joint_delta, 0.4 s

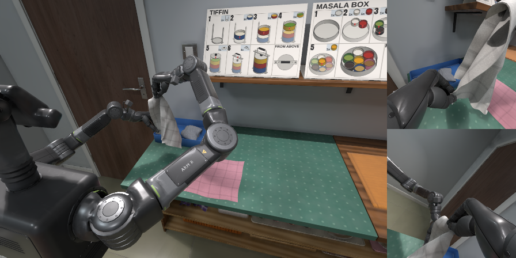R joints 104 35 -64 69 128 -73 -42, 560 -89 1157, 6 44 -90, 13 89 44, 0, tips 10 46 123, 18 51 125, 3 55 129, -12 47 122, -27 49 109. L joints 70 20 -49 86 65 -61 47, 595 -41 957, -14 -64 -75, -96 27 -5, 0, tips 13 -40 125, 19 -51 126, 4 -48 126, -12 -47 122, -27 -49 109. Torso joints 218. Base. Camera -157 -491 1509, 79 28 -55, 29 -96 -7

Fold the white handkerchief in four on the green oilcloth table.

R496557470551483524546500t507520491i503486494m502485492r500500500l500500500 L531531502542491477476500t505474489i501516493m501507496r500500500l500500500 B500500500
